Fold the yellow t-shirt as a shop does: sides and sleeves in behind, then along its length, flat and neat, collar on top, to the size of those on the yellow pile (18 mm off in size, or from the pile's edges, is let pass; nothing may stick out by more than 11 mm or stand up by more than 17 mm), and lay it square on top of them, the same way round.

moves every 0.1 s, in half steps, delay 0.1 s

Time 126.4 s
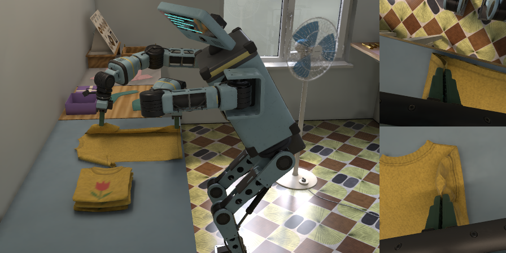C524 R398697705486599497493502600002e458629762 L485701712499598522506522403002e467639625

R501518474e501504476 L502510484506500502500
R501516476502500504500 L502510484504500500500
R501520476 L502512484504500500500
R501518478502500504500 L502512486506500500500
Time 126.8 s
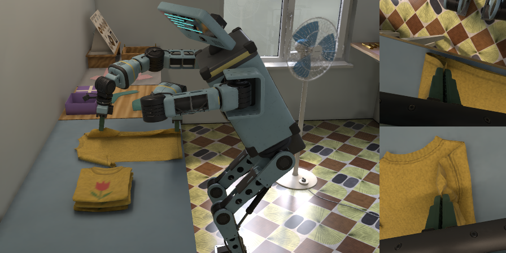C524 R398701699483599498493501600002e458631757 L485704707498596527506527404002e468642619

R501522478 L502514486506500500500
R501522478500500504500 L502514486506500500500
R502522480 L502514486
R500522482 L502514488504500500500
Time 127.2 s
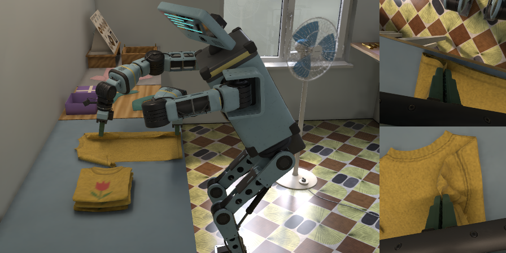C524 R399706694481598498493501600002e459634752 L486707704498595531506531405002e470644613

R500522484502500502500 L500512490506500500500
R500518486 L500512492
R502512490500500502500 L500508494502500500500
R502508494 L500506498
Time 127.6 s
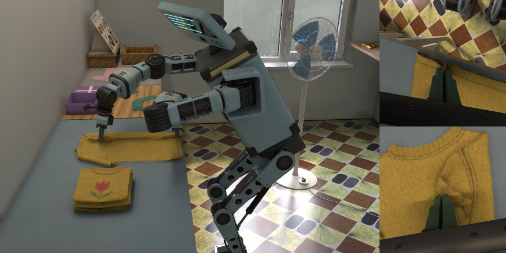C524 R399710690480598499493500600002e460637748 L486710702498594533506533406002e472647609

R500504498
hold
L500500498
hold
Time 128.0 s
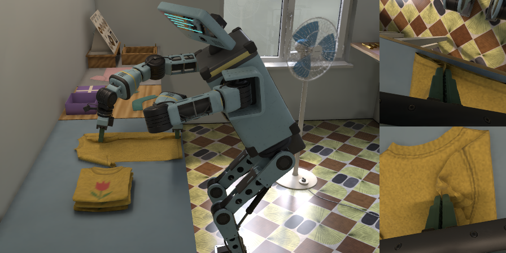C524 R399711690480598499493500600002e460638747 L486710702498594534506534406002e472648609

hold
R500500498 L500500498
R500498496
R500498496 L502500496
R500498496 L502500494502500500500
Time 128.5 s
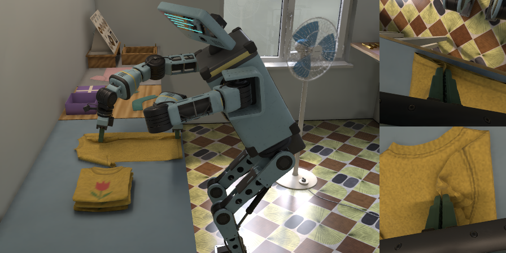C524 R399710690480598499493500600002e460638747 L486710701498594534506534406002e473647608

R498498496 Le502494494
R498498494 L500500496
R500498496500500502500
hold
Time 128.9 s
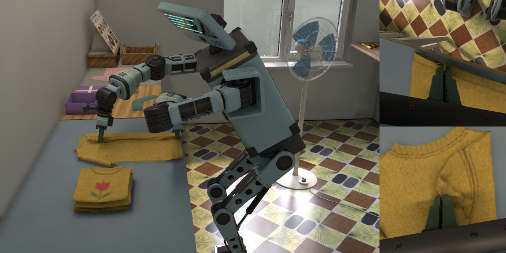C524 R398710689480598499493500600002e460638746 L486710701498594534506534406002e473647607

R500500502
hold
hold
hold
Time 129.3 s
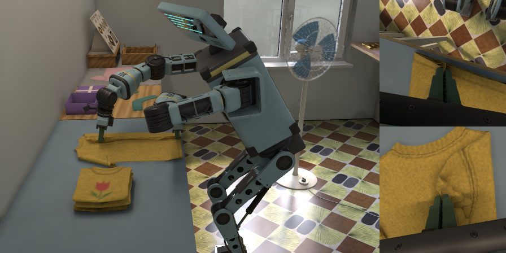C524 R399710689479598499493500600002e460638746 L486710700498594534506534406002e473647607

R500500500500500500510 L502500500500500502510
R498496500500500498519 L502498500500500502518
R500490500 L502492498
R502482498 L500486496500500500519
R502476498 L500480496
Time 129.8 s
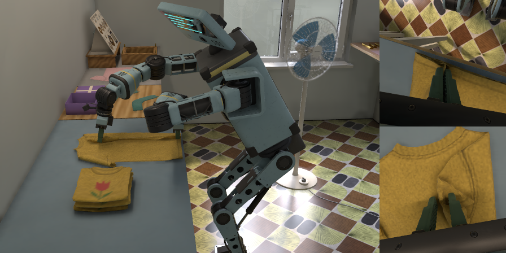C524 R398709689480598499493500600021e460638746 L486709700497594534506534406002e473646607

R502472496 L500478496500500500512
R502470496e500476496 L500476496
R504470496500500500503 L500474496
R504472494 L500474496
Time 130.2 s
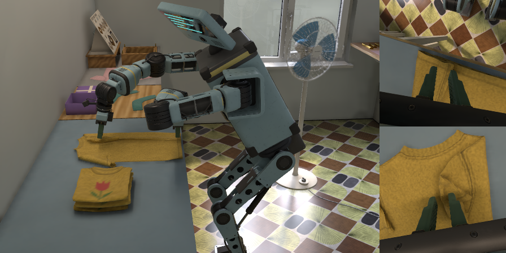C524 R399703688480598499494500600021e460634746 L486705699497594534506534406022e473643606

R504472496 L500476496
R504472496 L500476496
R504472496 L502476496
R504478496 L500480496
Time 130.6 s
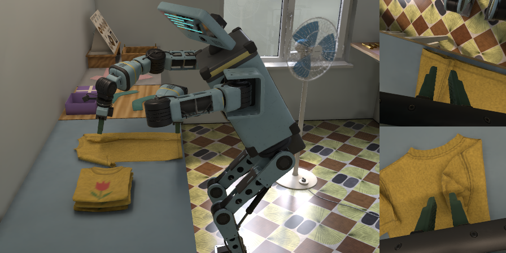C524 R400697687479598499493500600024e460630747 L486699698497594535506535406022e473640604

R502484496 L500486498
R502492498 L500492500
L500498500
hold
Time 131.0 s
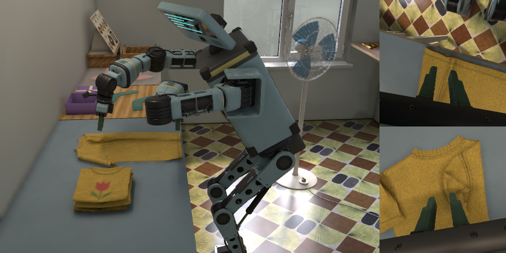C524 R400693686480598498493500600024e460628746 L486696698497594534506535406022e474637604

hold
R498500502 L498496494498500500500
R498502504 L498492484498500500503
R500502508500500498500 L493488472496500500500
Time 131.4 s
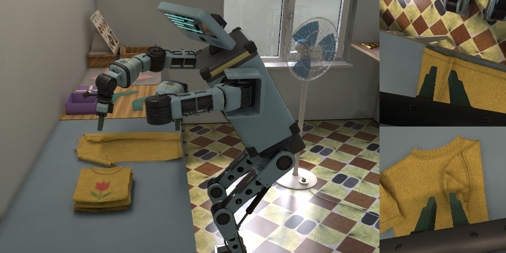C524 R400693686480598499493500600024e460628747 L486695697497594534506534406023e474637603

R500504512498500496500 L491482460494500500500
R500504514498500494500 L487478450492500498500
R500506516498500494503 L483476442490500498500e529470457
R500508516498500494500 L479476441490500498500e533468453
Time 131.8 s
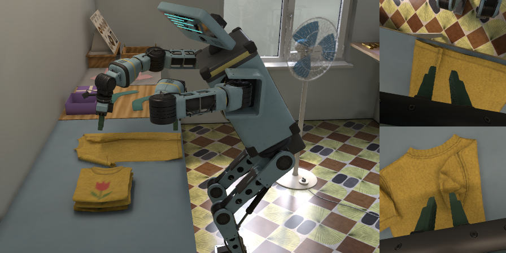C524 R400694689482598498493501600024e460629749 L484692689498595530506530405025e478634596

R498510516498500494500 L479476441490500498503
R498508516498500494500 L475478441490498500500
R500512516498500492500 L473482441490498500500
R500510514496500494500 L471484443490500498500
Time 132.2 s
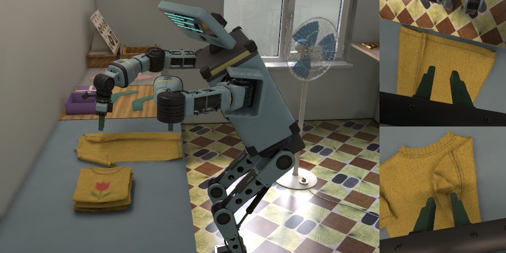C524 R400696693487599496493503600027e459630751 L479686675498597523506523403028e485628587

R500512514496500494503 L469486443490500498500
R500512514498500494500 L465490443490500500500
R500514512498500492500 L463494443488500500503
R500514512498500494500 L461498445488500498500
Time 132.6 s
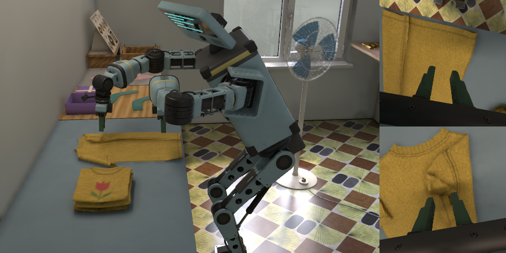C524 R400699696492599494494506600030e459632754 L472683662499599516506516401029e492627580

R498514512498500494500 L459498447486500498500
R500516512 L455500449486500498500e504490496
R500518510500500496500 L453500451486500500500
R498518510500500494500 L451500453486500500500
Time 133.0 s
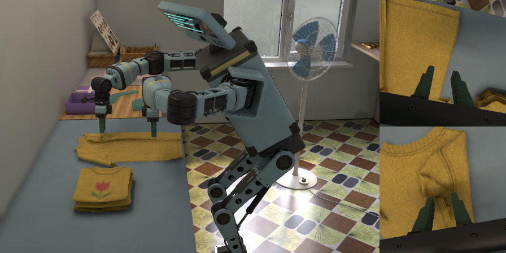C524 R400702698496600492494508600030e459635755 L462683650500600506506506400031e495626577

R500518508 L449498457486500500500
R500520506500500496500 L453500463488500500500
R498516506500500496500 L459500469490500500500
R500510504 L469500477
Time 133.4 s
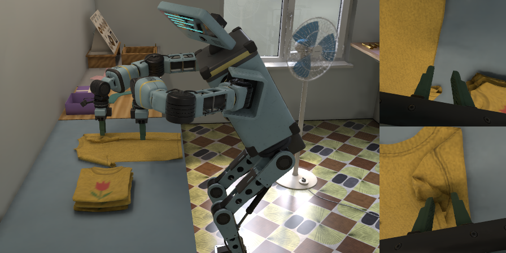C524 R400706700500600492494508600030e459638754 L452683642500600497506497400031e494625578

R502506502 L482500486496498500500
L492500494
R500502500 L498500498498500500500
L500500500
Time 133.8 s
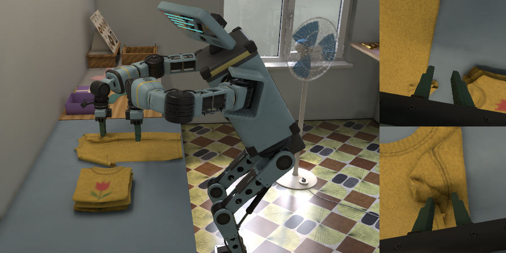C524 R400707700500600492494508599030e459639754 L449683639501600495507495400031e493625579

hold
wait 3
R500502500
R500504500
R500504500
